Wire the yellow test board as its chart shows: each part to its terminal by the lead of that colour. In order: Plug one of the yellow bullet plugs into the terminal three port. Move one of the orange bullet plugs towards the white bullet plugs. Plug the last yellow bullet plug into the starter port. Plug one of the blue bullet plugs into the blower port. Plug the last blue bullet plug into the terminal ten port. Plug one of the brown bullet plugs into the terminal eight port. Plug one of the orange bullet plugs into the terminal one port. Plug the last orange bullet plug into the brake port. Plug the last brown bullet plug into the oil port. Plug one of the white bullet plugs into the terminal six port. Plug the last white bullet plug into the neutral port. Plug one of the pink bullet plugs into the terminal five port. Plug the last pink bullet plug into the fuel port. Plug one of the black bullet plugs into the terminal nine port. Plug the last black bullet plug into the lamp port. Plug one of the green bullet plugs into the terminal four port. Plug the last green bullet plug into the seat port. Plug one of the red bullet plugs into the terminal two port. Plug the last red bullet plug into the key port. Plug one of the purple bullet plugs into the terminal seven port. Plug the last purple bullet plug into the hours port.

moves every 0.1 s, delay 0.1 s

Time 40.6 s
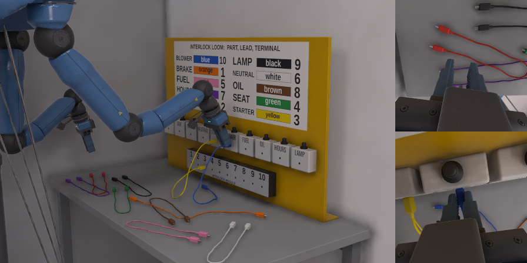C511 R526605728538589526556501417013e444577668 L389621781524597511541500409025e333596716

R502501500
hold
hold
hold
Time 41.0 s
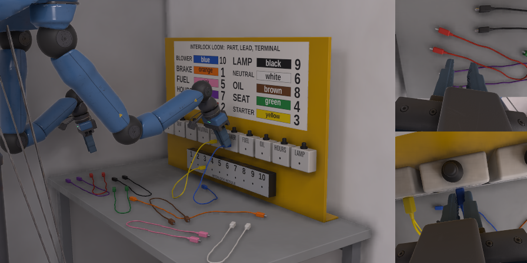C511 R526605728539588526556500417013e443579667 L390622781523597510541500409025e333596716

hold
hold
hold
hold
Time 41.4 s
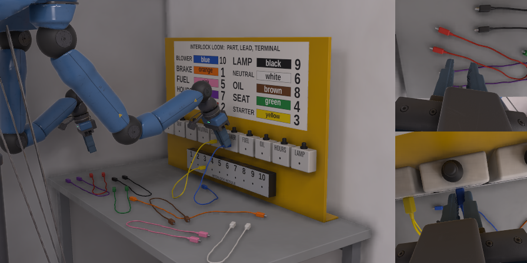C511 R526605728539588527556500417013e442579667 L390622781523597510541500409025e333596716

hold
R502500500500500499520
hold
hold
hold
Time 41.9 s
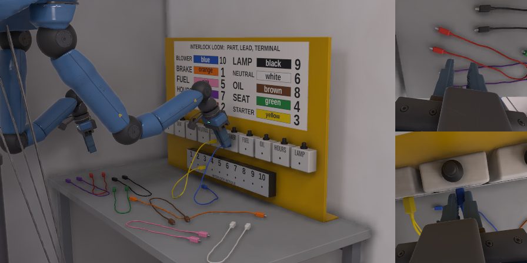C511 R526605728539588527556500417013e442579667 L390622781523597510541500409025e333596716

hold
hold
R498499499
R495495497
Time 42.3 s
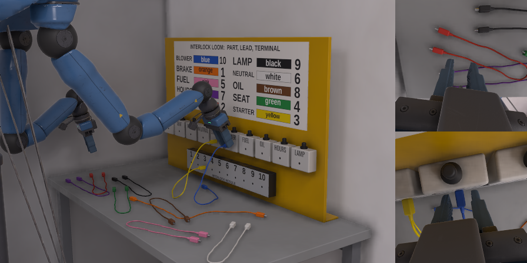C511 R526606728540588527556500417033e442579667 L391622781523597510541500409025e333596716

R489490494500499500500
R482484489500497500500
R476482486500493500500
R472487486500489499500
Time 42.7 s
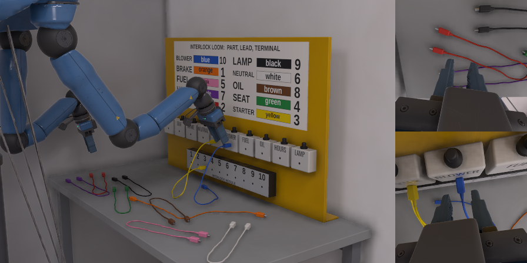C511 R520600724539588528559500419033e440581665 L390622781523597510541500409025e333596716

R472497491501485499500
R477515500501482500500
R483530508501480500500
R487535513501480500500
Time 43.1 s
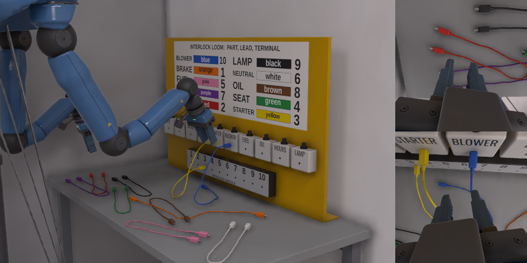C511 R509603722532587538576500435033e433587659 L390622781523597510541500409025e333596716

R489534515501479500500
R489533516501478499500
R490531518502478499500
R490530522502479500500
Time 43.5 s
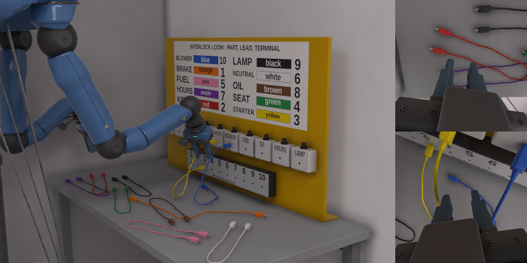C511 R504618729519586547593500464033e430588657 L390622781523597510541500409025e333596716

R491528524501480500500
R493529525501481500500
R497529525501483500500
R503529521501487500500
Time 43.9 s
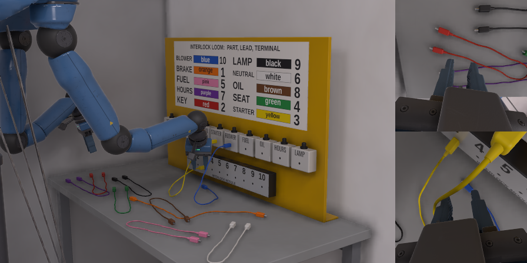C511 R501631740503585552600500493033e434586661 L390622781523597510541500409025e333596716

R508527515501491500500
R510519508501495499500
R509510502
R504504499500500500500
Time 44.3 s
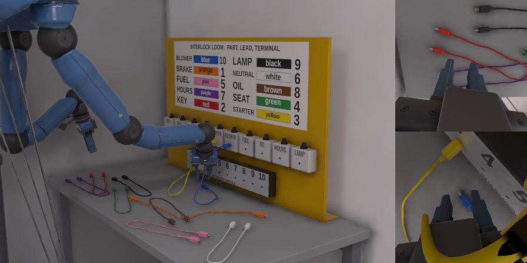C511 R504642746497585553600500506033e442579667 L391622781523597510541500409025e333596716

R501500499
R500499500
hold
hold
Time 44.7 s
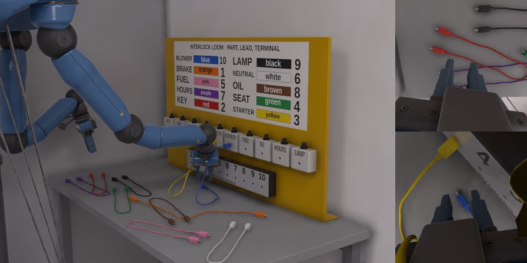C511 R505642746497585553600500505033e444578668 L390622781523597510541500409025e333596716

hold
R500499499
hold
hold
R500503497
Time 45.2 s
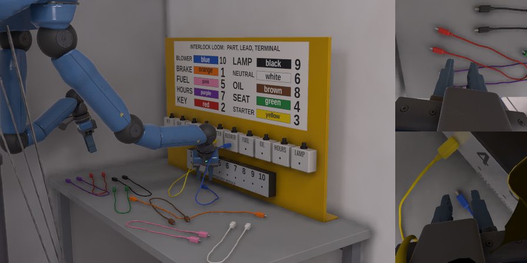C511 R505642745497585553600500505033e443578667 L390622781523597510541500409025e333596716

R500507495499500500500
R500513496
R500517497499500500500
R500515498
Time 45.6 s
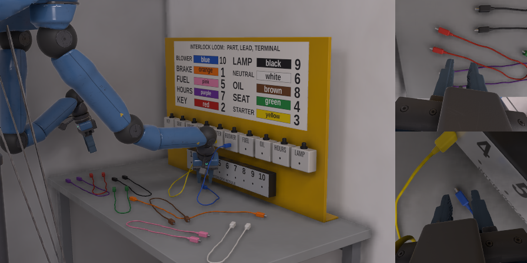C511 R505645744497585552600500505033e444578667 L390622781523597510541500409025e333596716

R500510499
R499505500
hold
R500500500
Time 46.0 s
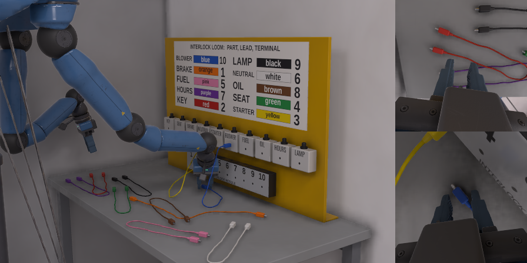C511 R505650743497585552600500505033e445577668 L390622781523597510541500409025e333596716

hold
hold
R500500500500500500467
hold
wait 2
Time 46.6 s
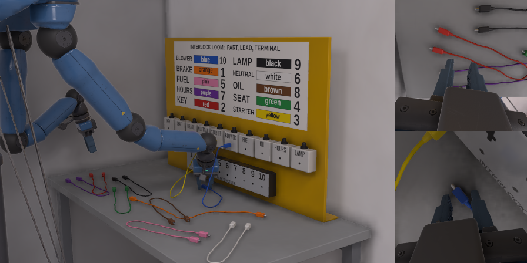C511 R505650744497585552600500505033e445577668 L390622781523597510541500409025e333596716

hold
hold
hold
hold
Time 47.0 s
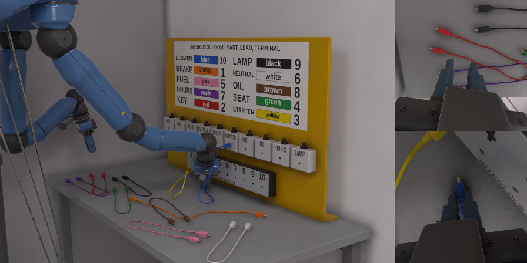C511 R505650744497585552600500505013e445577668 L390622781523597510541500409025e333596716

hold
hold
R500498500
R499492499
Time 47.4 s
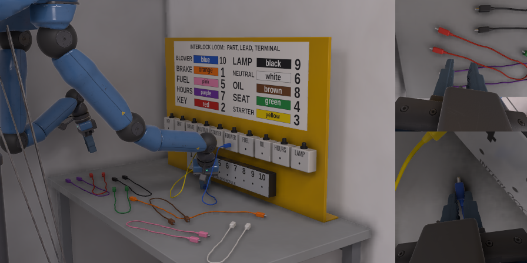C511 R505650744497585552600500505013e445577668 L390622781523597510541500409025e333596716

R498484496
R495472487500503500500
R493462477500506500500
R493458471500509500500
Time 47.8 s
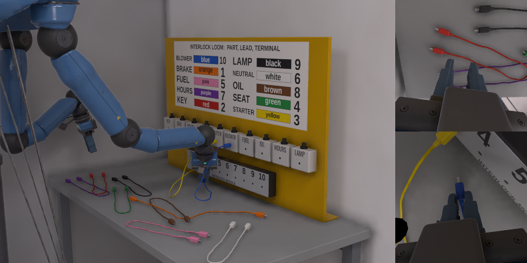C511 R504641740499586552600500502013e441581665 L391622781523597510541500409025e333596716

R495456470500513500500
R498456470500516500500
R501458468500518501500
R505463464500519501500
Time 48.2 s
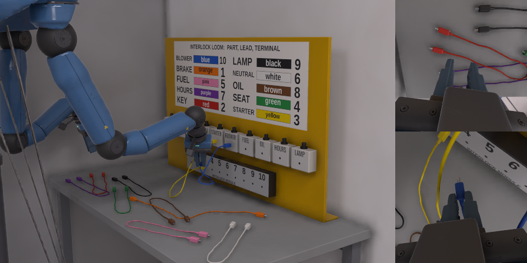C511 R502621726510585551598499481013e431589655 L390622781523597510541500409025e333596716

R509472459500520500500
R516487455500522500500
R522501454500522500500
R527512455500521500500
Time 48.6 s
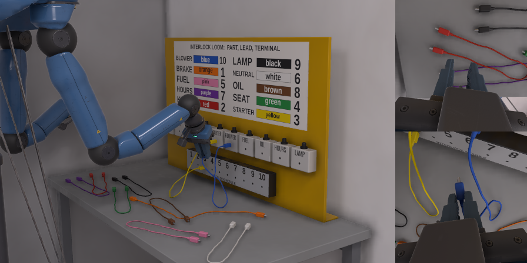C511 R507612708525585546587500452013e426591649 L390622781523597510541500409025e333596716

R531519459500521500500
R534525463500520500500
R536527467500518500500
R538528472500515499500
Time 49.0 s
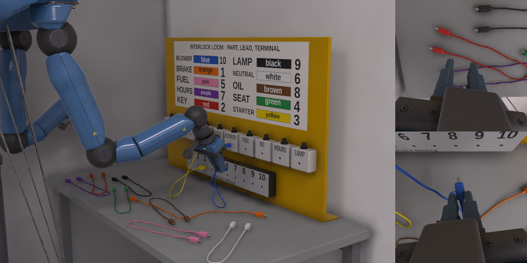C511 R521621690538585537569501427013e426592644 L390622781523597510541500409025e333596716

R539528477499513499500
R541525490499508499500
R539521504500504500500
R530513511500502500500
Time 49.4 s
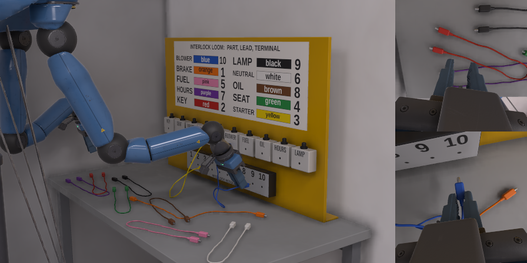C511 R539633683543585530557500418013e434589644 L390622781523597510541500409025e333596716

R519506511
R508501507
hold
hold
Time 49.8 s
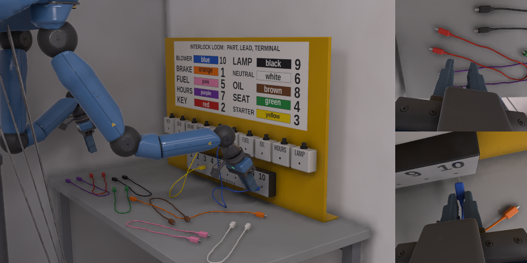C511 R546636687544585529556500417013e443584647 L391622781523597510541500409025e333596716

hold
R503502503501500498500
R506503506502500497500
R508502506
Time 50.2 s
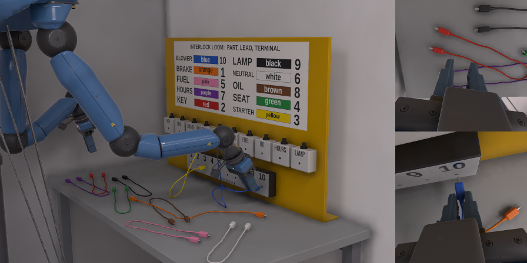C511 R546636687545584530556500417013e443584647 L390622781523597510541500409025e333596716

R509500506
R512499508
R515499509500500499500
R516499510
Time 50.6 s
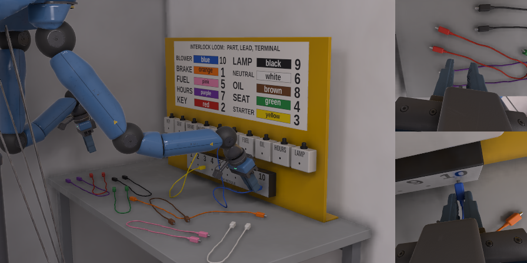C511 R548637689545584530556500417013e446582649 L390621781524597510540500409025e333596716

R517499510
R514500508
R513500507
R508500504
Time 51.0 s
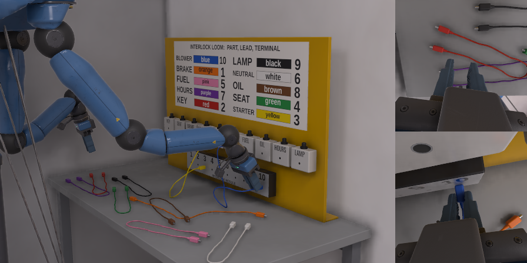C511 R550636690544585530556500417013e449580650 L389621781524597511540500409025e333596716

R503500501
R502500501
R502500502
hold
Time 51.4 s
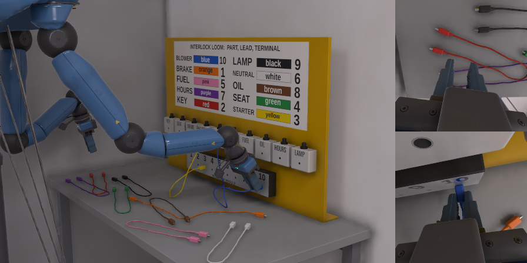C511 R550636690545584530556500417013e447582649 L391622781523597510541500409025e333596716

hold
R503500502501500499511
hold
R502500502
hold
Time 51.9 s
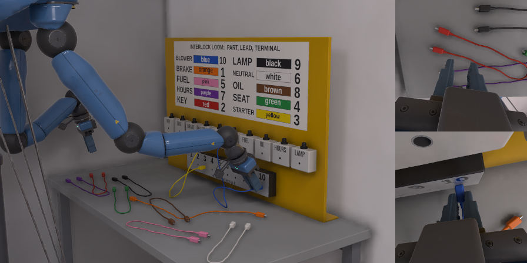C511 R550636690546584531556500417013e447582649 L390622781523597510541500409025e333596716

hold
hold
R498499499
R493494495
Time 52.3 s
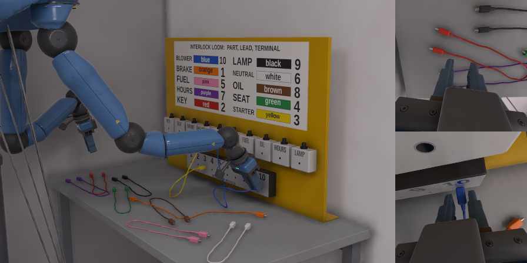C511 R550637690546583531556500417024e447582649 L391622781523597510541500409025e333596716

R486489489500501500500
R475480481500508500500
R465475475500517499500
R461480473500528499500
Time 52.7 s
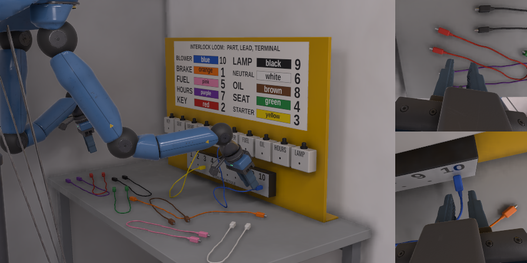C511 R544631685548583529551500414024e439587646 L391622781523597510541500409025e333596716

R460489474500536499500
R462496476500539499500
R464501477500540499500
R465503478499541499500
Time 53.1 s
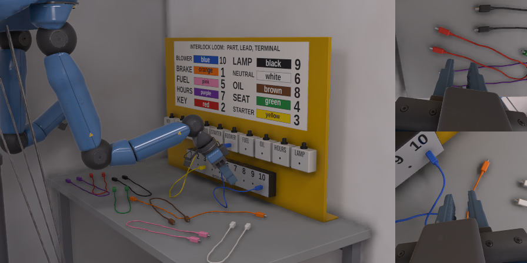C511 R526625674557582503504500400024e421594643 L390622781523597510541500409025e333596716

R464502479499542499500
R463501479498542498500
R461502479498541499500
R458504479498541499500
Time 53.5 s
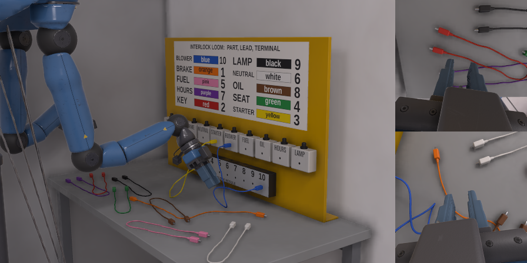C511 R511626664550581468445500416024e414595644 L390622781523597510541500409025e333596716

R458508479498540499500
R465521483498536500500
R475534489499531500500
R487533495499519500500
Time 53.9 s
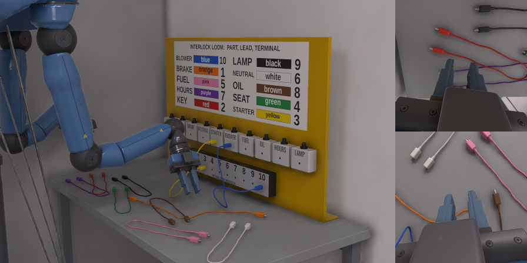C511 R493631656524579444408500460024e413595644 L390622781523597510541500409025e333596716

R496525499499508501500
R499513500
hold
hold
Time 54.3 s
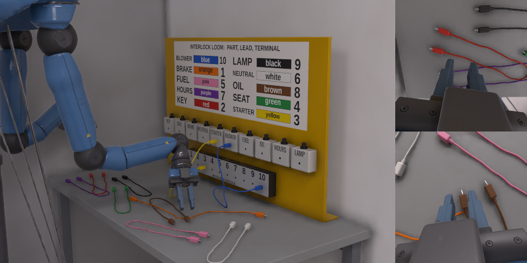C511 R490642654513579440403499478024e416595646 L391622781523597510541500409025e333596716

hold
R499506501500497499500
R499513502500495499500
R499516502500496500500
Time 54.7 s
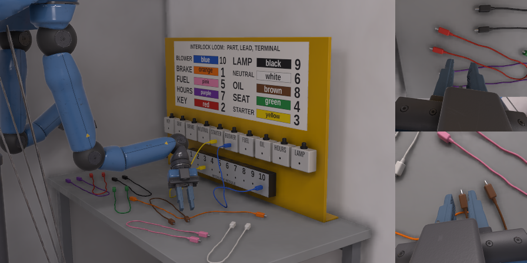C511 R490643654515579440403500476024e415595645 L390622781523597510541500409025e333596716

R500514501500497500500
R500509500
hold
hold
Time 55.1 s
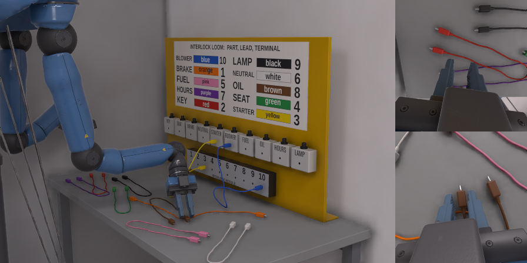C511 R490649655518578440404500471024e414595645 L390622781523597510541500409025e333596716

hold
R500499499500500500476
hold
R499500500
hold
R500500500
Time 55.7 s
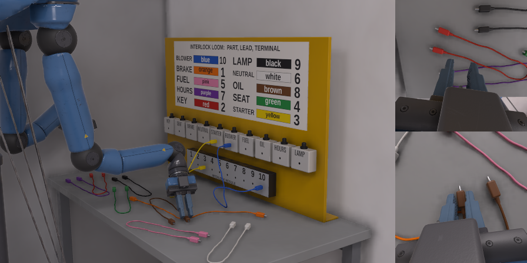C511 R490649655518578441404500471013e414595645 L390622781523597510541500409025e333596716

hold
R500495500
R500487500
R501474500500497500500
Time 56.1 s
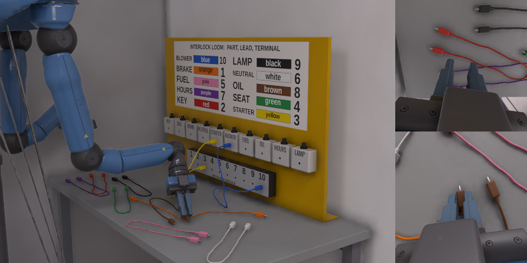C511 R490648655518578441404500471013e414595645 L390622781523597510541500409025e333596716

R501458500500493500500
R505451504500485500500
R512454509499476500500
R520464516499469500500
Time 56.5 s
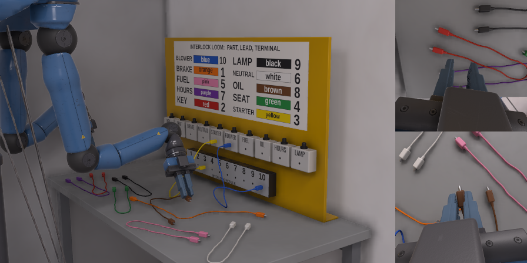C511 R491630656528579445411500455013e411596643 L390622781523597510541500409025e333596716

R527477524500465500500
R531486528500464500500
R531490529500464500500
R530492529501463500500
